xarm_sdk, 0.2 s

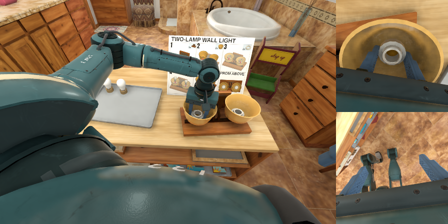R 340 -181 284, 0 0 -100, 0 -100 0, 110. L 465 174 80, 1 0 -100, -33 95 0, 52. Base. Head 38 49. Camera 91 48 520, 52 40 -75, 61 -79 0
right.set_servo_cartesian([340.0, -180.6, 283.5, -180.0, 0.0, 0.0])
right.set_gripper_position(850)
left.set_servo_cartesian([464.6, 174.1, 80.0, -179.8, 0.7, -161.0])
left.set_gripper_position(403)
base.move(0.0, 0.0, 0.0)
head.move(37.6, 48.9)

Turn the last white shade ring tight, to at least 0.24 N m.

right.set_servo_cartesian([339.9, -180.4, 283.5, -180.0, 0.0, 0.0])
left.set_servo_cartesian([463.2, 174.4, 80.0, -179.6, 0.2, -161.5])
left.set_gripper_position(328)
base.move(-0.1, 0.1, 0.0)
